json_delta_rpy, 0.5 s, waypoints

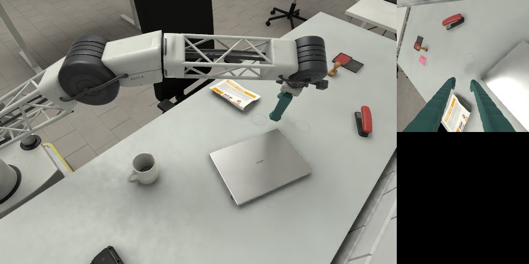R 721 1039 849, -18 48 -86, 28 -81 -51, 66. Camera 943 306 1535, -41 45 -79, 70 71 4

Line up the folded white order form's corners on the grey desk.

{"arm": {"position": {"x": -144.8, "y": -0.5, "z": -4.1}, "rotation": {"roll": -10.4, "pitch": -4.0, "yaw": -15.4}}}
